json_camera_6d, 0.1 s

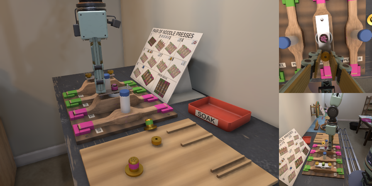R -138 -29 704, 3 93 37, 21 36 -91, 25. Camera 329, -3 -93 -37
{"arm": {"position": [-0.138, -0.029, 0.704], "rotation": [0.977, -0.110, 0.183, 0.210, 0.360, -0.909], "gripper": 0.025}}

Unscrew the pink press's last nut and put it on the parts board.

{"arm": {"position": [-0.138, -0.029, 0.704], "rotation": [0.851, -0.222, 0.476, 0.525, 0.303, -0.796], "gripper": 0.016}}
